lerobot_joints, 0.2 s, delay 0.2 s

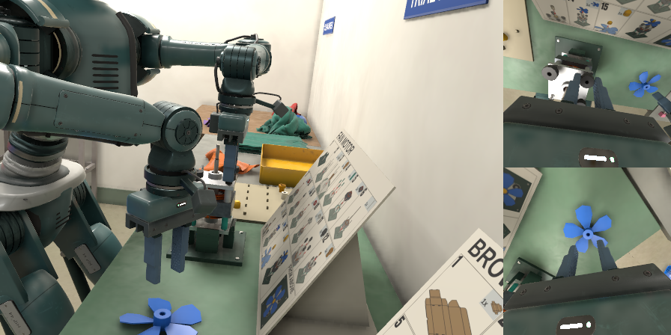R joints 89 76 -103 126 -99 78 -100, 345 -305 97, 1 1 -100, -48 -88 -1, 36. L joints 93 7 -91 97 -87 89 -86, 381 -49 176, 0 1 -100, 8 -100 -1, 25. Torso joints 378. Base. Camera 520 -864 421, -12 96 -27, 98 15 11
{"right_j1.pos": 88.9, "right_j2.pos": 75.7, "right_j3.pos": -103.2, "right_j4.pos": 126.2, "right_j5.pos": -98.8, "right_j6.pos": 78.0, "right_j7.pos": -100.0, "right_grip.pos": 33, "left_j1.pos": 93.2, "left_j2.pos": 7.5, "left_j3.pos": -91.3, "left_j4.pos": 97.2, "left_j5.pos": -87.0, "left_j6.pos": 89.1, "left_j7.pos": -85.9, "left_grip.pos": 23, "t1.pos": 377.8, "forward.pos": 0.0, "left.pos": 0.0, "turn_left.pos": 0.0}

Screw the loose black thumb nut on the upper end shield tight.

{"right_j1.pos": 88.9, "right_j2.pos": 75.7, "right_j3.pos": -103.2, "right_j4.pos": 126.2, "right_j5.pos": -98.7, "right_j6.pos": 78.0, "right_j7.pos": -100.0, "right_grip.pos": 33, "left_j1.pos": 92.2, "left_j2.pos": 7.7, "left_j3.pos": -90.5, "left_j4.pos": 97.6, "left_j5.pos": -88.1, "left_j6.pos": 89.7, "left_j7.pos": -140.9, "left_grip.pos": 0, "t1.pos": 377.7, "forward.pos": -0.1, "left.pos": -0.1, "turn_left.pos": 0.0}
